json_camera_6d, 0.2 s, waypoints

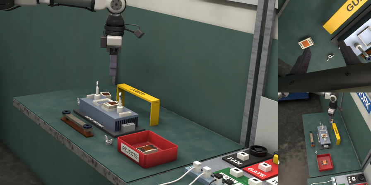R -89 -77 1568, -6 95 29, 6 30 -95, 65. Camera 1310, 5 -95 -30
{"arm": {"position": [-0.089, -0.077, 1.568], "rotation": [0.996, 0.040, 0.076, 0.061, 0.297, -0.953], "gripper": 0.065}}

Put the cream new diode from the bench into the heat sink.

{"arm": {"position": [-0.104, -0.076, 1.620], "rotation": [0.979, 0.001, 0.204, 0.194, 0.302, -0.933], "gripper": 0.065}}
